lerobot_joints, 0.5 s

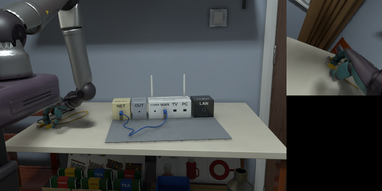R joints 1 68 -5 105 -84 -63 12, 447 151 23, 3 38 -92, 25 89 38, 18, tips 15 30 124, 24 62 125, 6 64 125, -10 41 66, -21 39 59. Torso joints 774. Base. Camera -513 -498 386, 94 24 -23, 24 -97 -3
{"j1.pos": 0.7, "j2.pos": 68.5, "j3.pos": -4.9, "j4.pos": 104.9, "j5.pos": -84.3, "j6.pos": -63.0, "j7.pos": 12.4, "grip.pos": 18, "thumb_x.pos": 14.5, "thumb_y.pos": 30.3, "thumb_z.pos": 124.2, "index_x.pos": 24.0, "index_y.pos": 62.1, "index_z.pos": 125.1, "middle_x.pos": 6.2, "middle_y.pos": 63.9, "middle_z.pos": 125.0, "ring_x.pos": -9.8, "ring_y.pos": 40.6, "ring_z.pos": 65.8, "little_x.pos": -21.2, "little_y.pos": 39.5, "little_z.pos": 59.3, "t1.pos": 773.9, "forward.pos": 0.0, "left.pos": 0.0, "turn_left.pos": 0.0}

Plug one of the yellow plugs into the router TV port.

{"j1.pos": -2.4, "j2.pos": 67.7, "j3.pos": -4.8, "j4.pos": 104.7, "j5.pos": -82.9, "j6.pos": -58.4, "j7.pos": 14.6, "grip.pos": 17, "thumb_x.pos": 14.5, "thumb_y.pos": 30.4, "thumb_z.pos": 124.2, "index_x.pos": 23.5, "index_y.pos": 62.0, "index_z.pos": 125.5, "middle_x.pos": 6.3, "middle_y.pos": 60.6, "middle_z.pos": 125.0, "ring_x.pos": -9.9, "ring_y.pos": 40.7, "ring_z.pos": 65.6, "little_x.pos": -21.0, "little_y.pos": 39.5, "little_z.pos": 59.3, "t1.pos": 773.4, "forward.pos": 0.1, "left.pos": 0.0, "turn_left.pos": 0.0}
